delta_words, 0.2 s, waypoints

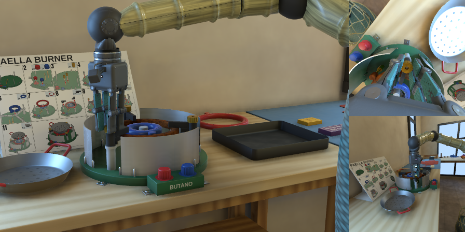R -155 289 1118, 0 100 0, -82 0 57, 24. Base. Camera 406, 0 24 97, 100 0 0

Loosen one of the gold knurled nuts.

R away 1 tipaway 0 open 10 B500500500
